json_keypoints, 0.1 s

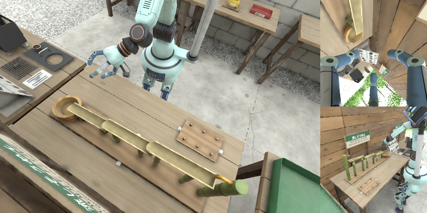R 451 -160 381, 51 -63 -58, 36 -46 81, 69, tips 0 -43 146, 37 21 147, -37 22 146. Base. Camera 828 215 891, -53 -9 -84, -34 94 11
{"arm": {"points": [390.2, -84.4, 451.1, 435.3, -139.9, 344.8, 467.6, -180.8, 417.6], "thumb": [0.0, -42.8, 146.4], "index": [36.7, 21.2, 146.6], "middle": [-37.1, 21.5, 146.4]}, "base": [0.0, 0.0, 0.000]}

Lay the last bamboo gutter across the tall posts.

{"done": true}
